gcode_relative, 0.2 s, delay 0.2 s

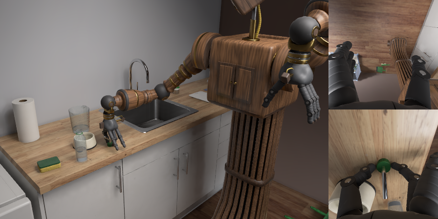R 491 -530 931, 0 0 -100, 0 100 0, 34, tips 0 -27 145, 23 99 132, 0 25 146, -23 99 132. L 433 371 1375, 0 0 -100, 0 -100 0, 126, tips 0 76 145, 23 -74 147, 0 -74 147, -23 -74 147. Camera 1288 692 1697, -65 -66 -37, -71 70 2

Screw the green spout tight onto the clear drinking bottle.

T1 G91 G1 X0.4 Y0.7 Z0.0 A0.0 B0.0 C0.0 S14.5
T1 M100 (thumb) 0.0 2.2 -1.4
T1 M100 (index) 0.0 -1.6 1.6
T1 M100 (middle) 0.0 -3.7 -2.3
T1 M100 (ring) 0.0 -1.3 1.1
T2 G91 G1 X0.2 Y0.4 Z0.0
